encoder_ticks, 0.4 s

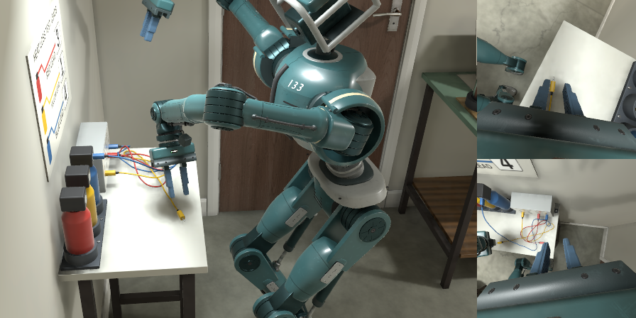R joints 144 68 -109 103 -73 96 -154, 431 -341 360, 38 7 -92, 17 -98 0, 27. L joints 109 1 -120 87 -72 92 -9, 423 64 82, -5 49 -87, 100 9 -1, 27. Torso joints 331. Base. Camera 645 1280 966, -25 -81 -53, -96 28 3
3692,2816,808,3225,1220,3136,295,27,3283,2064,678,3043,1230,3091,1950,27,331,0,0,2048

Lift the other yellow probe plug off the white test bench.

3692,2816,808,3225,1220,3136,295,27,3248,2057,661,3023,1231,3075,1995,27,331,0,0,2048
